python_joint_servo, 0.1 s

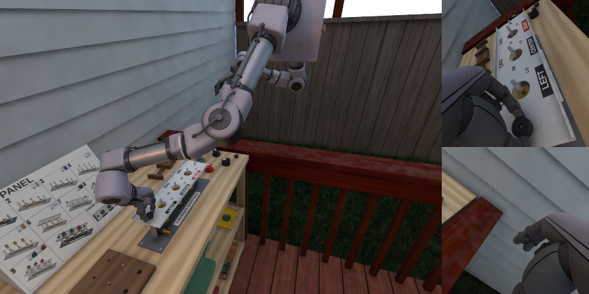R joints -13 21 129 14 -78 13, 399 -330 286, 0 0 -100, 100 0 0, 96, tips 15 -12 123, 26 105 124, 5 106 125, -16 106 122, -40 102 103. L joints 9 44 59 81 -82 -103, 364 528 127, 1 1 -100, -26 97 1, 10, tips 15 -29 124, 22 -64 125, 5 -45 63, -12 -43 56, -28 -40 50. Torso joints 692. Base. Camera -85 947 686, 33 -80 -49, -93 -36 -4
right.servo_j([-0.230, 0.364, 2.257, 0.237, -1.358, 0.230])
right.gripper.move(0.096)
right.move_thumb(0.015, -0.012, 0.123)
right.move_index(0.026, 0.105, 0.124)
right.move_middle(0.005, 0.106, 0.125)
right.move_ring(-0.016, 0.106, 0.122)
right.move_little(-0.040, 0.102, 0.103)
left.servo_j([0.154, 0.761, 1.036, 1.417, -1.437, -1.806])
left.gripper.move(0.010)
left.move_thumb(0.015, -0.029, 0.124)
left.move_index(0.022, -0.064, 0.125)
left.move_middle(0.005, -0.045, 0.063)
left.move_ring(-0.012, -0.043, 0.056)
left.move_little(-0.028, -0.040, 0.050)
torso.move(0.692)
base.move(0.000, 0.000, 0.000)

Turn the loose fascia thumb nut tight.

right.servo_j([-0.230, 0.365, 2.258, 0.240, -1.359, 0.232])
left.servo_j([0.434, 0.638, 0.731, 1.068, -1.744, -2.305])
left.gripper.move(0.000)
left.move_thumb(0.016, -0.038, 0.121)
left.move_index(0.021, -0.052, 0.122)
left.move_middle(0.005, -0.044, 0.064)
left.move_little(-0.027, -0.039, 0.051)
